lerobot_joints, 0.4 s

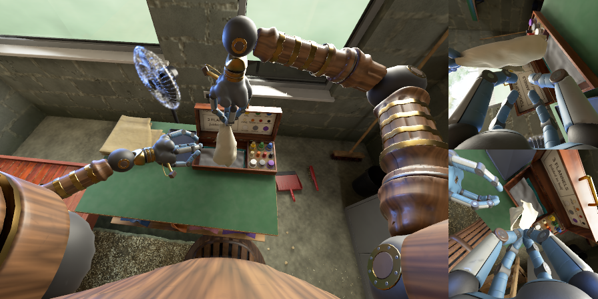R joints 27 84 -79 117 89 -97 169, 545 23 1223, 0 9 -100, 18 -98 -8, 0, tips 0 -10 179, 8 1 179, -1 10 180, -13 0 179. L joints 97 69 -126 134 80 -17 12, 510 158 1077, 52 -77 -38, -74 -17 -65, 39, tips 0 29 178, 30 0 179, 0 -29 179, -29 0 179. Torso joints 477. Camera 103 5 1708, 53 4 -85, 7 -100 0
{"right_j1.pos": 26.7, "right_j2.pos": 84.1, "right_j3.pos": -79.0, "right_j4.pos": 116.8, "right_j5.pos": 89.4, "right_j6.pos": -97.5, "right_j7.pos": 169.3, "right_grip.pos": 0, "right_thumb_x.pos": 0.0, "right_thumb_y.pos": -9.6, "right_thumb_z.pos": 179.1, "right_index_x.pos": 7.9, "right_index_y.pos": 0.6, "right_index_z.pos": 178.8, "right_middle_x.pos": -1.1, "right_middle_y.pos": 10.4, "right_middle_z.pos": 180.0, "right_ring_x.pos": -13.2, "right_ring_y.pos": -0.3, "right_ring_z.pos": 179.3, "left_j1.pos": 96.9, "left_j2.pos": 68.7, "left_j3.pos": -126.0, "left_j4.pos": 134.2, "left_j5.pos": 79.7, "left_j6.pos": -16.6, "left_j7.pos": 12.5, "left_grip.pos": 20, "left_thumb_x.pos": 0.0, "left_thumb_y.pos": 29.2, "left_thumb_z.pos": 178.3, "left_index_x.pos": 29.8, "left_index_y.pos": -0.1, "left_index_z.pos": 178.5, "left_middle_x.pos": -0.2, "left_middle_y.pos": -29.1, "left_middle_z.pos": 178.6, "left_ring_x.pos": -29.0, "left_ring_y.pos": 0.2, "left_ring_z.pos": 178.8, "t1.pos": 477.4}

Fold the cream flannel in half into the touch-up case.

{"right_j1.pos": 26.6, "right_j2.pos": 84.1, "right_j3.pos": -79.0, "right_j4.pos": 116.8, "right_j5.pos": 89.4, "right_j6.pos": -97.5, "right_j7.pos": 169.3, "right_grip.pos": 0, "right_thumb_x.pos": 0.0, "right_thumb_y.pos": 15.1, "right_thumb_z.pos": 161.9, "right_index_x.pos": -26.6, "right_index_y.pos": 0.1, "right_index_z.pos": 151.8, "right_middle_x.pos": 0.3, "right_middle_y.pos": -27.0, "right_middle_z.pos": 151.7, "right_ring_x.pos": 22.8, "right_ring_y.pos": 0.4, "right_ring_z.pos": 152.9, "left_j1.pos": 96.9, "left_j2.pos": 68.7, "left_j3.pos": -126.0, "left_j4.pos": 134.2, "left_j5.pos": 79.7, "left_j6.pos": -16.6, "left_j7.pos": 12.5, "left_grip.pos": 20, "left_thumb_x.pos": 0.0, "left_thumb_y.pos": 28.9, "left_thumb_z.pos": 178.3, "left_index_x.pos": 29.9, "left_index_y.pos": -0.1, "left_index_z.pos": 178.5, "left_middle_x.pos": -0.2, "left_middle_y.pos": -29.2, "left_middle_z.pos": 178.5, "left_ring_x.pos": -29.1, "left_ring_y.pos": 0.2, "left_ring_z.pos": 178.8, "t1.pos": 477.4}
